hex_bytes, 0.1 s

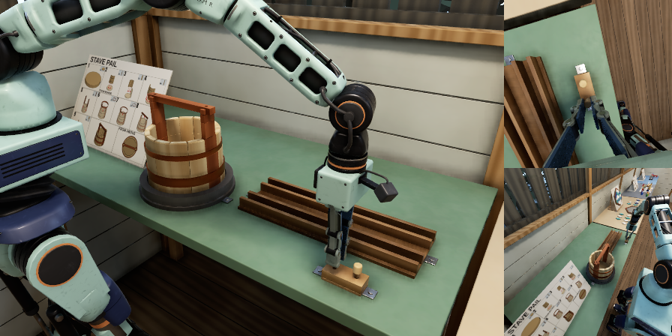R 153 485 607, -1 100 0, -59 -1 -81, 14. Base. Camera 545, 0 45 89, 100 1 0

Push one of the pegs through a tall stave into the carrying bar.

80180379E800800800FFD800800800
